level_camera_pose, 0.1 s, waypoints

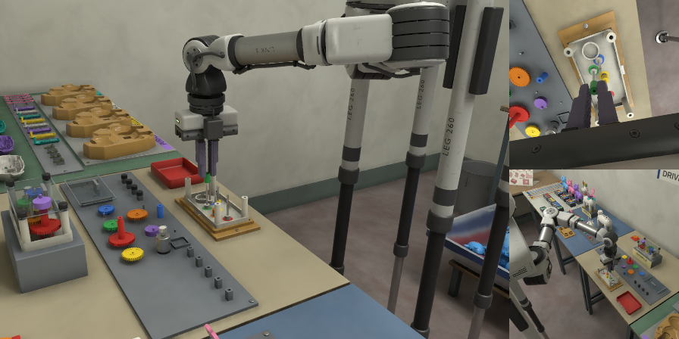R -84 368 897, 0 100 0, 90 0 44, 10. Base. Camera 457, 1 38 93, 100 -3 0
R479592474500600500590500544010 B500500500

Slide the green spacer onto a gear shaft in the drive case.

R479593474500600500590499544000 B500499500
